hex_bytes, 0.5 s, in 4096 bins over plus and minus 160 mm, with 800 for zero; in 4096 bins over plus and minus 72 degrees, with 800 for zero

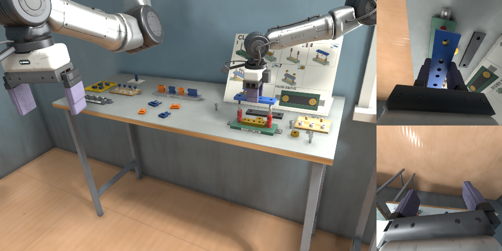R -265 185 470, 0 100 0, -99 0 16, 94. L 197 380 900, 0 100 0, 49 0 87, 36. Base. Camera 1304, -4 47 88, 100 8 0

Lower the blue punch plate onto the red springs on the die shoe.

8008008008008008000007FF802873800800800FFF800800800
